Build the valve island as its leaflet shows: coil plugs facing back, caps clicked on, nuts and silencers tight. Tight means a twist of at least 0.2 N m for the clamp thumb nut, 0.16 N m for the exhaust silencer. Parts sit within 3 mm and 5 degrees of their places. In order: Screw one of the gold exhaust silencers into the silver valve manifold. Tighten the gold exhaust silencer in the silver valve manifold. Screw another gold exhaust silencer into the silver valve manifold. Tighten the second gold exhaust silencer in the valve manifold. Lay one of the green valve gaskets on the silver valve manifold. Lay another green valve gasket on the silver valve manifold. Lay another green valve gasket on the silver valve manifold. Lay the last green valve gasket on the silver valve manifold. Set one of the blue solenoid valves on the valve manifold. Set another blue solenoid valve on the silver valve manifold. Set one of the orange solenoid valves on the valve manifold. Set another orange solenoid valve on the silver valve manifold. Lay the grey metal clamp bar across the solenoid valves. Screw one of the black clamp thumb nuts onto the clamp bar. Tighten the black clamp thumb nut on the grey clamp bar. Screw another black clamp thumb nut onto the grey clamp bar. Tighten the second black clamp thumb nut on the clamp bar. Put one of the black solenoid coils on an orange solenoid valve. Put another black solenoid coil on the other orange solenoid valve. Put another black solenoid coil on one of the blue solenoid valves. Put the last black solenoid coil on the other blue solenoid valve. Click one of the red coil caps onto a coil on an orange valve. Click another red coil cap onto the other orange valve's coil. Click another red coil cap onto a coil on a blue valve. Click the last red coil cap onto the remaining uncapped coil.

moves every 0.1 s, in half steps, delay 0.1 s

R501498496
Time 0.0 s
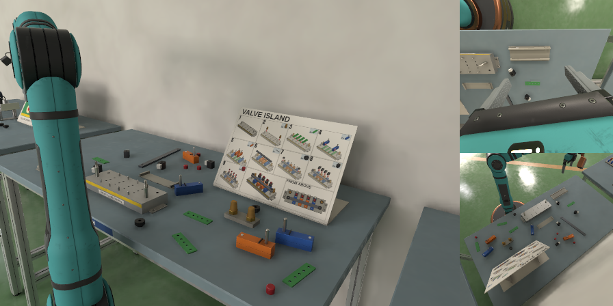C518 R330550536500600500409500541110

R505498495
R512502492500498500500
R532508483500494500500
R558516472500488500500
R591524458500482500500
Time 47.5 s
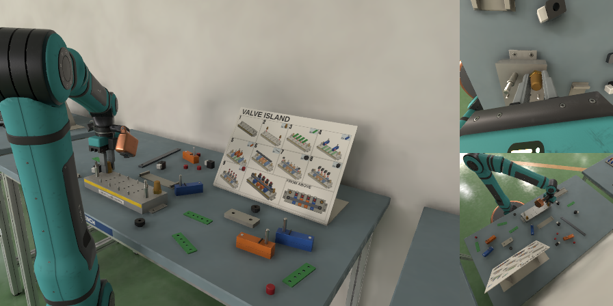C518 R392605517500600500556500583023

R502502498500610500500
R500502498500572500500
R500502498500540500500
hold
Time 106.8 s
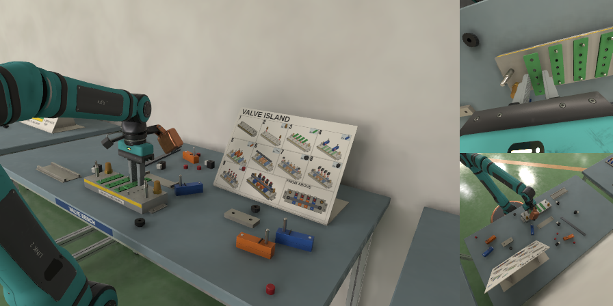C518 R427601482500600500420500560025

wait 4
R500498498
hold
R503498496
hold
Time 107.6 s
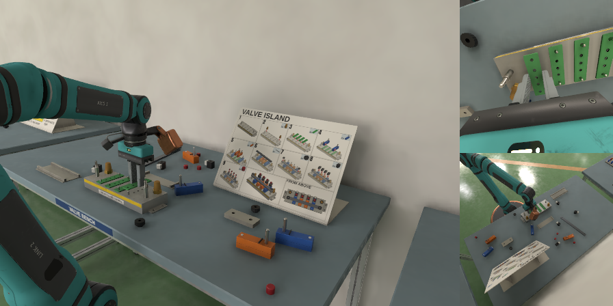C518 R427601482500600500420500560025

R502500498
hold
hold
hold
hold
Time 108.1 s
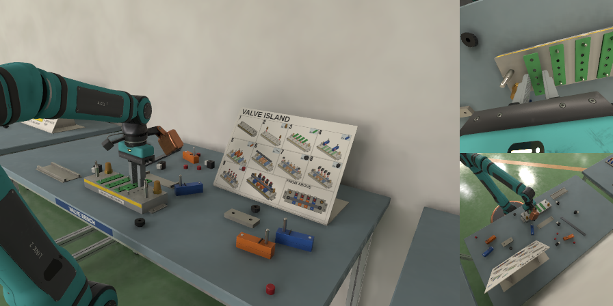C518 R428601481500600500420500560025

R498500498
R498502498
R498506498
R498508500
R498510500
R498512500
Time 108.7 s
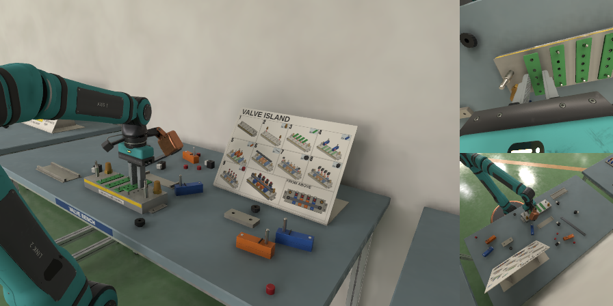C518 R427603481500600500420500560025

R500512498
R500512498
R500510500
R500510500
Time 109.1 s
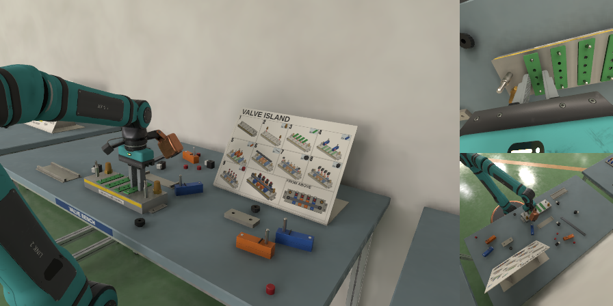C518 R427605481500600500420500560025

R500510500
R500510500
hold
hold
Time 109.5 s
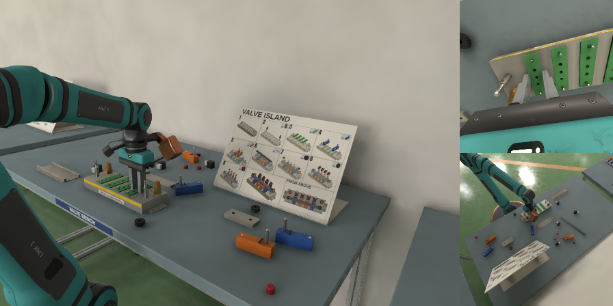C518 R427606482500600500420500560025

R498500498
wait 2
R498500498500500500510
R500496500500500500509
R500486500
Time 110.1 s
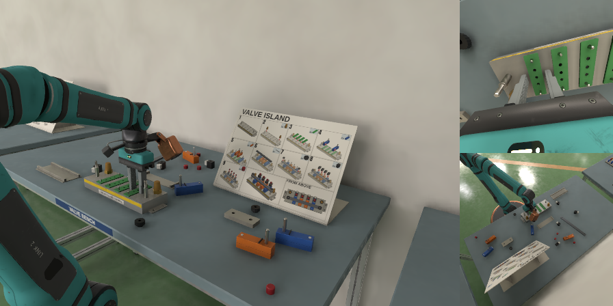C518 R427606481500600500420500560035

R502468500
R511438504500506500500
R524414511500512500500
R554412526500526500500
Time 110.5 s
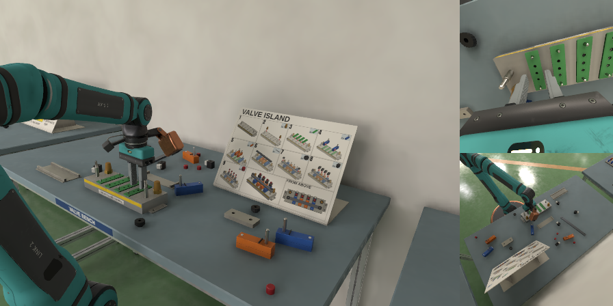C518 R429599482500600500421500562034

R582426539500540500506
R610454553500550500500
R625476562500556500500
R631492563500554498500
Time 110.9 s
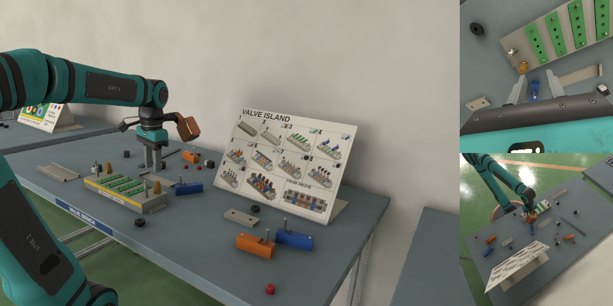C518 R444589489499600500438499579040

R625498560498548498500
R603500547498538498500
R579500535500528498500
R549502521500518498500
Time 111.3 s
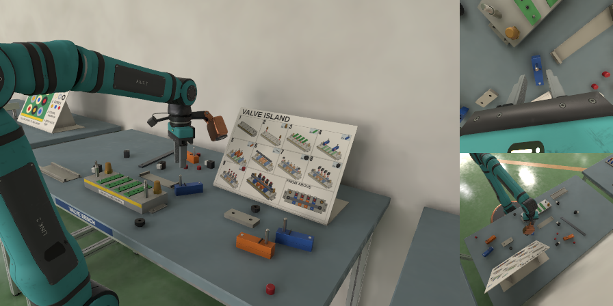C518 R461589498499600500459500591040

R526506511
R511520504
R504532501
R500534498
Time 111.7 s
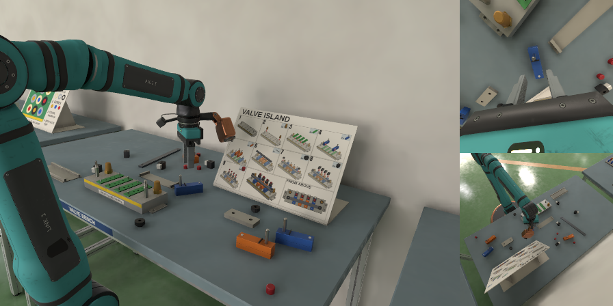C518 R465592499500600500462500593040

R498528498
hold
hold
hold
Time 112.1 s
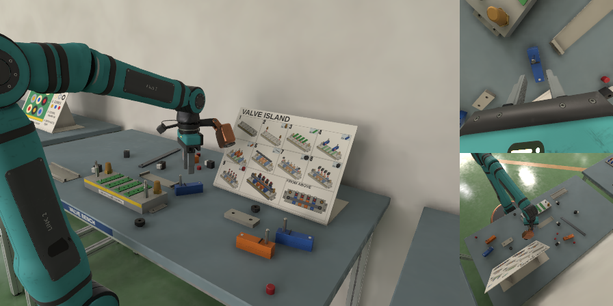C518 R465595499500600500462500593040

hold
R498510500
R498522500
R498546500
R500564498
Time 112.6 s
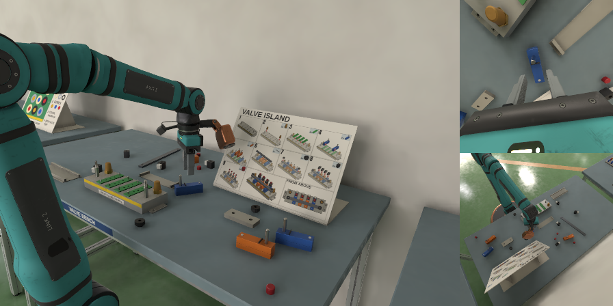C518 R465597499500600500462500593040

R500572498
R500568498
R498548498
R498530498
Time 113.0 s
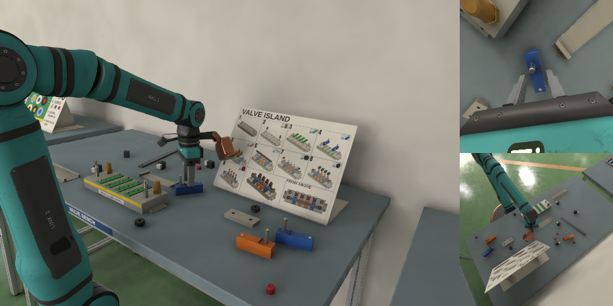C518 R465609499500600500462500593040

hold
hold
hold
R500500500500502500474
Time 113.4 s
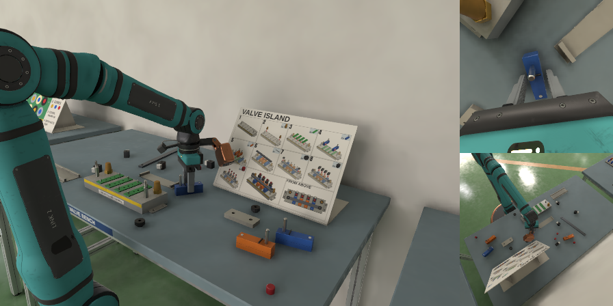C518 R465611499500600500462500593040

hold
hold
R498498498
hold
hold
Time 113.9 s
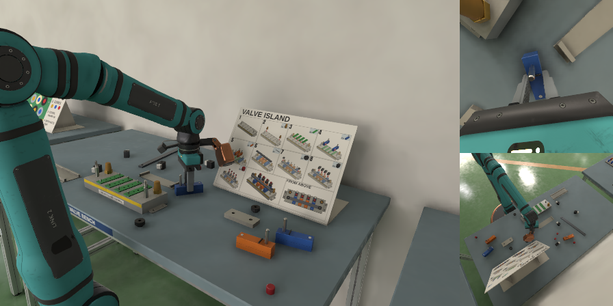C518 R465611499500600500463500593025

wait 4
R498486500
R496468499500498500500
R492434499500490500500
R486406499500478500500
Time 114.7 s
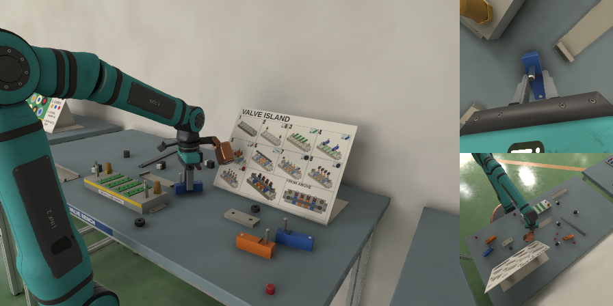C518 R464608499500600500462500592025

R470396499500454500500
R453406502500430500500
R439434501500406500500
R431462502500392500500
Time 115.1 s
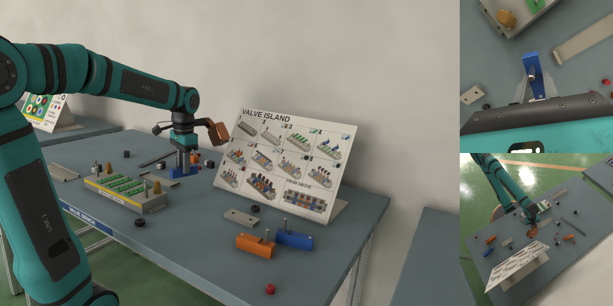C518 R458593500501600500434501575025

R426484503500384502500
R422494502500382502500
R422498502502380502500
R422498502502378502500
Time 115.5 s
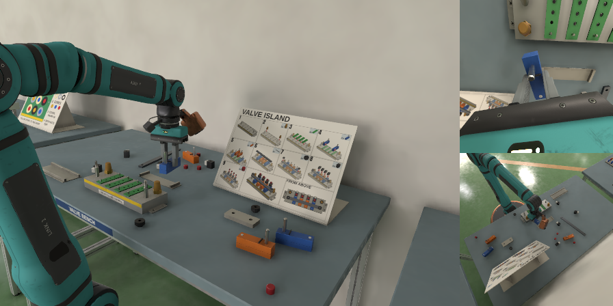C518 R446591500501600499402501520025

R422498502502378502500
R422498502500378502500
R422498502500378502500
R422500502500376502500
